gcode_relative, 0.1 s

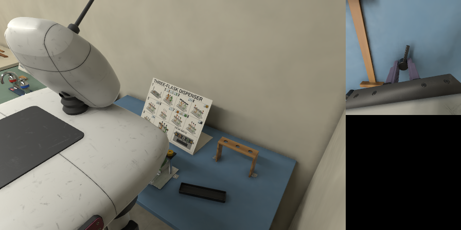R 589 577 15, 0 0 -100, 96 27 0, 22. Base. Camera -49 -417 852, 67 49 -56, 59 -81 -1

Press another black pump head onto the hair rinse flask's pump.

G91 G1 X-0.8 Y-5.1 Z15.8 A0.0 B0.0 C2.7 S0.5
